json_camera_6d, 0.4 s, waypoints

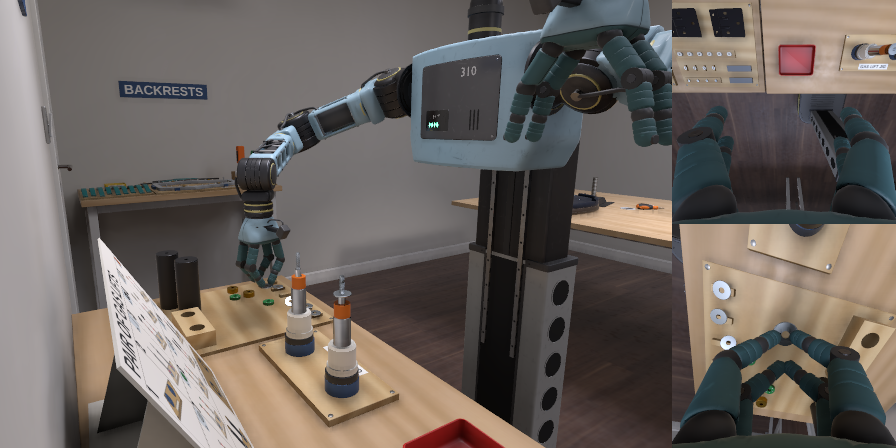R -159 114 953, 0 98 21, -69 15 -71, 8, tips 19 -11 131, 19 14 132, -19 6 130, -19 -5 130. L 242 -92 438, 1 98 21, -51 -18 84, 112, tips 19 66 131, 19 -66 131, -19 -66 131, -19 66 131. Base. Camera 416, 0 -98 -21
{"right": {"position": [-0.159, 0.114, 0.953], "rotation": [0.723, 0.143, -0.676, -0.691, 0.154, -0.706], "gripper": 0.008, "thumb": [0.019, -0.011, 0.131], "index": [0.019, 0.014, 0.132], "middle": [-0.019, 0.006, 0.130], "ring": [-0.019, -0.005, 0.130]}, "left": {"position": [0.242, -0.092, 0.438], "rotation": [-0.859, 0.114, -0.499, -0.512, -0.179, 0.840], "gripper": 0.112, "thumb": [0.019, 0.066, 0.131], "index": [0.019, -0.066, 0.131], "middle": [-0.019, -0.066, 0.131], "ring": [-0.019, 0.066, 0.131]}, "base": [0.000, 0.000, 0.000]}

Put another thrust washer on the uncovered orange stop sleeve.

{"right": {"position": [-0.115, 0.053, 0.867], "rotation": [0.723, 0.140, -0.676, -0.690, 0.157, -0.706], "gripper": 0.000, "thumb": [0.019, 0.002, 0.126], "index": [0.019, -0.005, 0.123], "middle": [-0.019, -0.008, 0.123], "ring": [-0.019, 0.008, 0.123]}, "left": {"position": [0.242, -0.092, 0.438], "rotation": [-0.859, 0.114, -0.499, -0.512, -0.180, 0.840], "gripper": 0.112, "thumb": [0.019, 0.066, 0.131], "index": [0.019, -0.066, 0.131], "middle": [-0.019, -0.066, 0.131], "ring": [-0.019, 0.066, 0.131]}, "base": [0.000, 0.000, 0.000]}
